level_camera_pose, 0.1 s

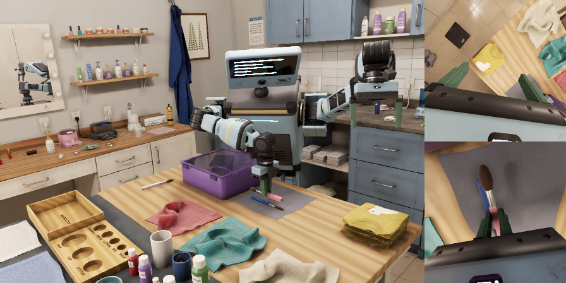R 177 574 1230, 1 100 1, 77 -1 64, 16. L 467 254 964, -6 97 -24, -97 0 25, 110. Base. Camera 619, -2 27 96, 100 7 0
R544644558501600501577499564016 L617563491494597476403500525110 B500500500

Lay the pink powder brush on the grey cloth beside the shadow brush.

R544645558501600501577499564011
